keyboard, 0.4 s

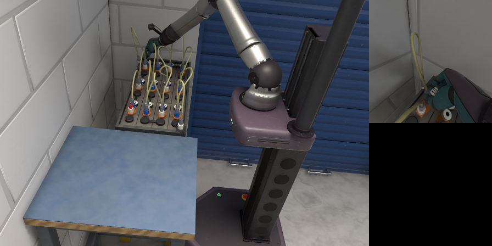R -140 722 1485, -47 88 -13, -27 -1 96, 2, tips 16 35 124, 16 59 125, 7 45 63, -10 43 56, -22 42 51. Base. Camera 792, 5 61 79, 100 -9 0

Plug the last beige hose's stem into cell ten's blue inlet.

> f1 s2 x2
